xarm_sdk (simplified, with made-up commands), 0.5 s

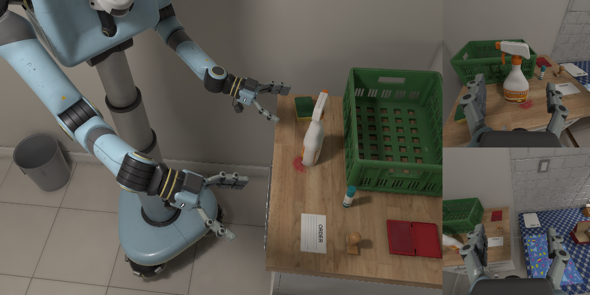R 692 -44 427, 69 60 -41, 65 -76 -1, 104. L 407 358 221, 81 54 -24, 55 -83 -2, 104. Camera 1039 -306 1243, -50 33 -80, 61 79 -5
right.set_servo_cartesian([691.7, -43.5, 427.3, -179.2, -65.9, 40.1])
right.set_gripper_position(850)
left.set_servo_cartesian([406.8, 358.4, 221.1, -174.5, -76.0, 28.1])
left.set_gripper_position(849)

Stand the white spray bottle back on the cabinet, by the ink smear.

finish()
